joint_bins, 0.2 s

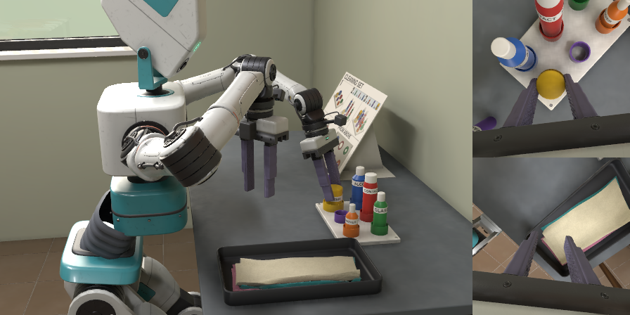R joints 136 71 -100 127 -57 107 20, 292 -288 182, 0 0 -100, 64 -77 0, 48. L joints 107 9 -105 82 -81 66 31, 533 -50 57, 24 -20 -95, -65 -76 0, 45. Torso joints 214. Base. Camera 105 -1471 654, 11 94 -32, 99 -12 -2

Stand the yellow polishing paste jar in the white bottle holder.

128 128 128 128 128 128 128 95 128 128 128 128 128 128 128 124 128 128 128 128
